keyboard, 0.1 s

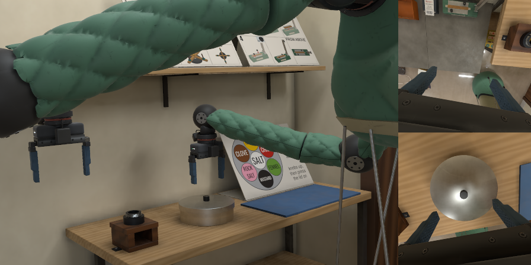R 18 329 1565, 0 100 0, 78 0 62, 110. L -341 212 1113, 0 100 0, 86 0 52, 110. Base. Camera 1295, 0 11 99, 100 4 0

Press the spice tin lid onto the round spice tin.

R> d7 r9 s9
